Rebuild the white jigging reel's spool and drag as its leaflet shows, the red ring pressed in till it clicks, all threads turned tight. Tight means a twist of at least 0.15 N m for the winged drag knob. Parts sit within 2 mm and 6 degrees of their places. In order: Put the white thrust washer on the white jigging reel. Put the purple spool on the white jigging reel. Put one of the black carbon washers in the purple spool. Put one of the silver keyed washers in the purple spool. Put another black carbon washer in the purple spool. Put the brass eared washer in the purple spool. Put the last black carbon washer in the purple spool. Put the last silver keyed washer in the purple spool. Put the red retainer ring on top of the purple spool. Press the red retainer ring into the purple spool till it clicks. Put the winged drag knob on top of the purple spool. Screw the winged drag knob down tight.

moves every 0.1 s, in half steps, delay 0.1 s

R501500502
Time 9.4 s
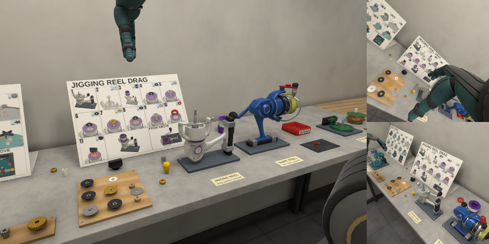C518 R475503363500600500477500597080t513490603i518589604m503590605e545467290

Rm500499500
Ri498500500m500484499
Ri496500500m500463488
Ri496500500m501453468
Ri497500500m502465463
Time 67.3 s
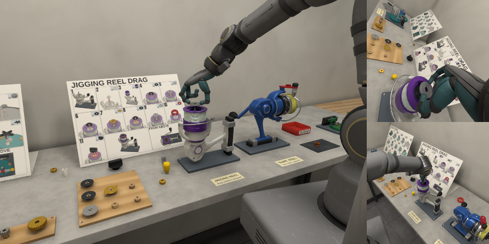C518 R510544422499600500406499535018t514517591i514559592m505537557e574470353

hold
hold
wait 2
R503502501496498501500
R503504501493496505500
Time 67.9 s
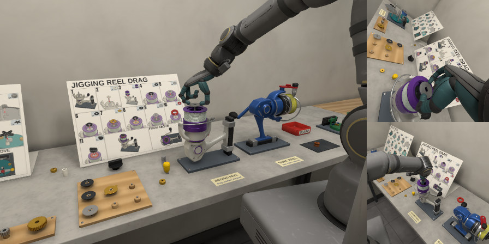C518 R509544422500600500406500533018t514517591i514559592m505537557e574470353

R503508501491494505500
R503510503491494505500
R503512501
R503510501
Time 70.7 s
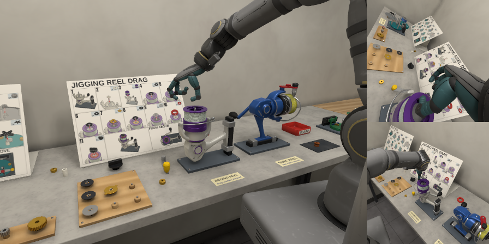C518 R499539417497600495405499533024t513514591i513565592m505536562e571471354

R380552449502506499500
R385568452
R390574452503506501500
R392578452
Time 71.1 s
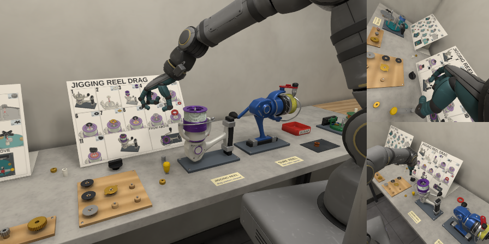C518 R481545410498600496407500536024t513514591i513565592m505536562e562474357

R392578453503506501500
R390578454502506499500
R390578454502506499500
R390578454502506499500
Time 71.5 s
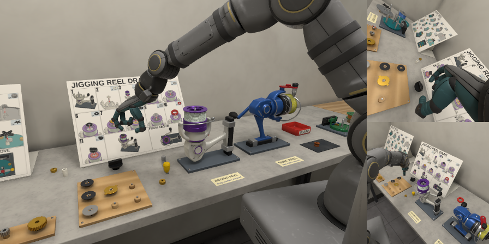C518 R460559401499600497408500539024t513514591i513565592m505536562e548482358

R393578455
R401578459504506500500
R413576463
R435568471504506500500
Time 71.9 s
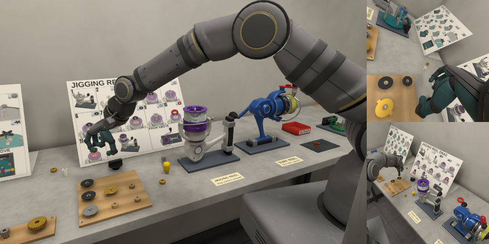C518 R442573393500600498409500541024t513514591i513565592m505536562e533495355

R457560482502506499500
R477544491
R492532497
hold
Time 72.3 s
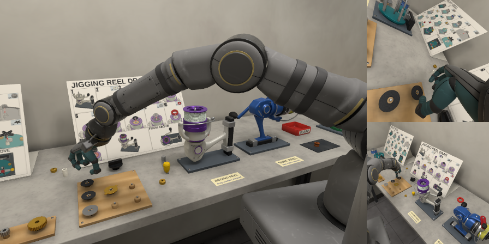C518 R432583389500600500410500544024t513514591i513565592m505536562e525507352

hold
hold
hold
R501498502
hold
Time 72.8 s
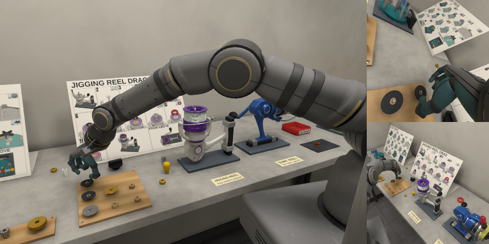C518 R432586389500600500411500545024t513514591i513565592m505536562e524508352

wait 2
R501510504
R502520506
R502528506
R503530503
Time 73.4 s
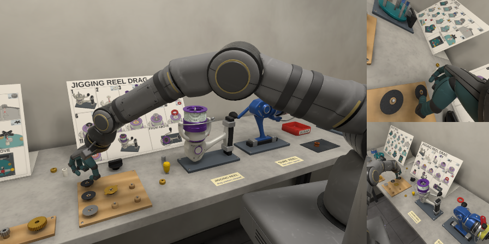C518 R432587389500600500411500545024t513514591i513565592m505536562e524509353

R503524501502500499500
R502516499
R500508500
hold
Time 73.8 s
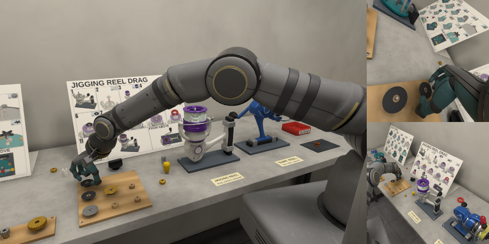C518 R432592390500600500411500545024t513514591i513565592m505536562e523512353

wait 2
Rt501503500i501497500
Rt501505500i501495500
Ri501495500
Ri500495500
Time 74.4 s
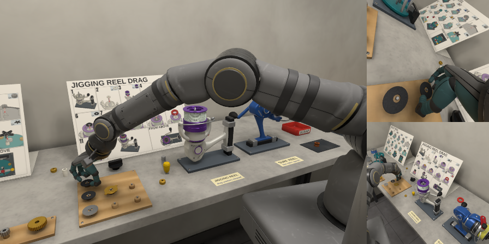C518 R432592390500600501411500545022t513515591i514564592m505536562e523512353

Ri500495500
Rt500498499i500499499
Rt500500499i501498499m500500498
Ri500499499m500500497
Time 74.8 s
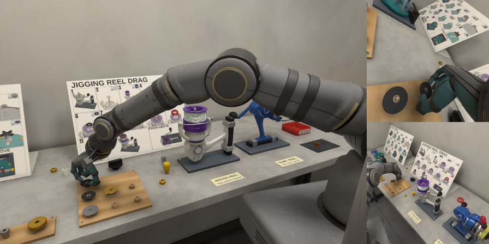C518 R432592390500600501411500545018t514517591i514558592m505536562e523512353

Rt500502500i500497500
Rt500502500m500500497
hold
Rt500502499i501497499m500500498
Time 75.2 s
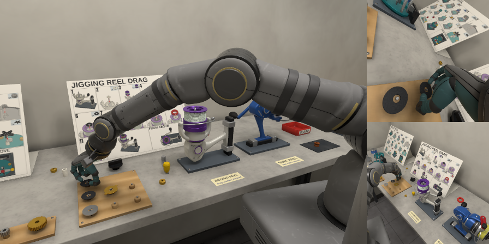C518 R432592390500600501411500545017t514518591i514558592m505537559e523512353

hold
hold
R503490501
R505478502
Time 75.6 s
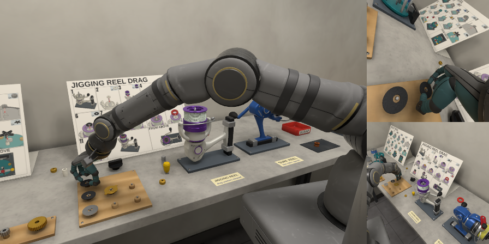C518 R432592390500600501411500545017t514518591i515558592m505537557e523512353

R512458504500502500500
R523442510500506500500
R546428519500508500500
R569420529500508500500
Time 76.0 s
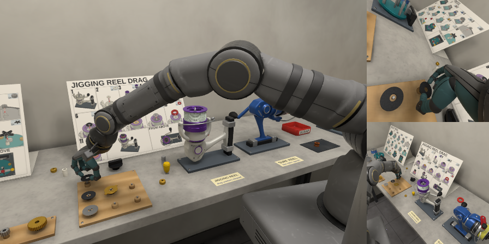C518 R434586390500600501411500546016t514518591i515558592m505537557e524508352

R590416539498508501500
R600416543498508501500
R604418544500510500500
R606420543500510500500
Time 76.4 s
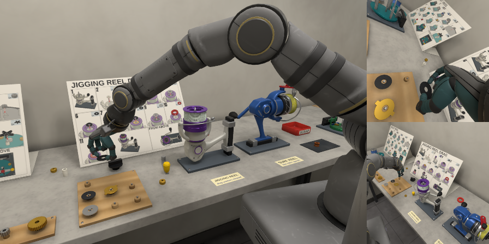C518 R444575395500600500413499549016t514518591i515558592m505537557e534493352

R609420544499508498500e578430492
R610420546499508498500
R608420547499508498500
R607420545499510498500
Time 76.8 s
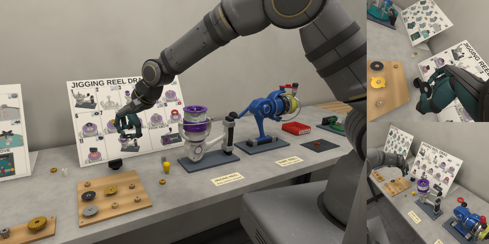C518 R462562402499600500416499554016t514518591i515558592m505537557e547480352

R607420545500510500500
R610424546500510500500
R615436548500508500500
R618450551499508498500
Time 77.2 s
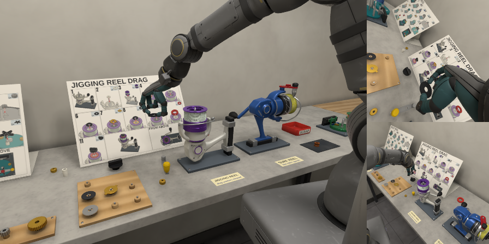C518 R482547410499600501419499559016t514518591i515558592m505537557e561472349

R617468549499508498500
R610484546499510498500
R590502539498510501500
R567516530498510501500
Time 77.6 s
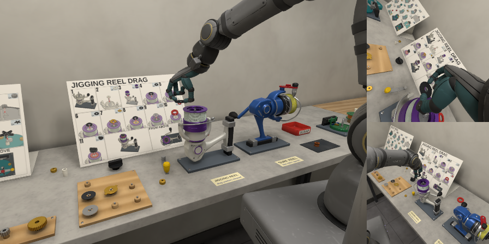C518 R501540418500600501422499563016t514518591i515558592m505537557e571469347

R539522519
R519520510499504498500
R508514503
hold
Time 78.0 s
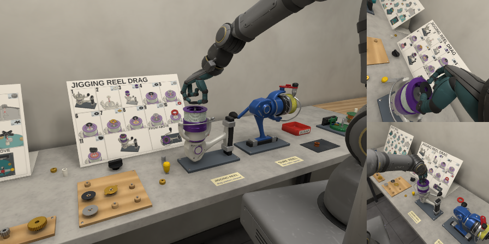C518 R509543422499600500425500566016t514518591i515558592m505537557e573469347

hold
hold
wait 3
R501502502
R501506502
